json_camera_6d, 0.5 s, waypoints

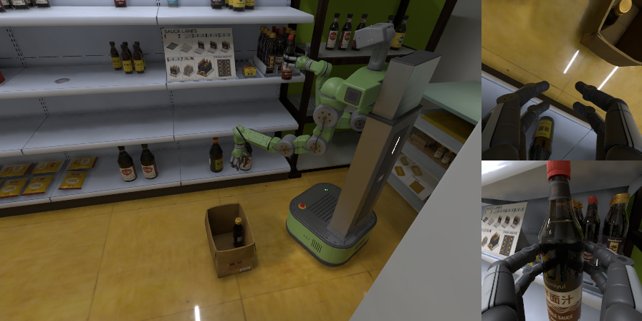R 289 -614 1555, -62 -48 62, 78 -35 51, 57, tips 18 -35 146, 18 38 146, -18 38 146, -18 -35 145. L -11 35 1682, -2 80 60, -74 39 -55, 39, tips 19 28 147, 18 -27 146, -18 -28 147, -18 27 146. Base. Camera 1489, 3 -80 -60
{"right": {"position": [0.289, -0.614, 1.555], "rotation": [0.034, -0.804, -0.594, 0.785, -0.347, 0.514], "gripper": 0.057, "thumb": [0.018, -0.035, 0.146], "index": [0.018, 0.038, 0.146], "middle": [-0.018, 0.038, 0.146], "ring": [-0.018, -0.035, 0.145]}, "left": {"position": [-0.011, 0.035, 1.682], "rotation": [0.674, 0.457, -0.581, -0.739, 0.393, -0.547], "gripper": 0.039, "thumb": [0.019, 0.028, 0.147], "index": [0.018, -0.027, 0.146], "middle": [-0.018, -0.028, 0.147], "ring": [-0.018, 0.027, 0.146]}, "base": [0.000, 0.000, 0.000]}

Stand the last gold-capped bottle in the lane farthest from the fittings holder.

{"right": {"position": [0.300, -0.636, 1.560], "rotation": [0.038, -0.802, -0.596, 0.787, -0.344, 0.512], "gripper": 0.042, "thumb": [0.018, -0.001, 0.133], "index": [0.018, -0.013, 0.124], "middle": [-0.018, -0.013, 0.124], "ring": [-0.018, 0.012, 0.125]}, "left": {"position": [-0.011, 0.179, 1.601], "rotation": [0.976, 0.148, -0.162, -0.219, 0.581, -0.784], "gripper": 0.039, "thumb": [0.019, 0.029, 0.147], "index": [0.018, -0.027, 0.146], "middle": [-0.018, -0.027, 0.146], "ring": [-0.018, 0.027, 0.146]}, "base": [0.000, 0.000, 0.000]}
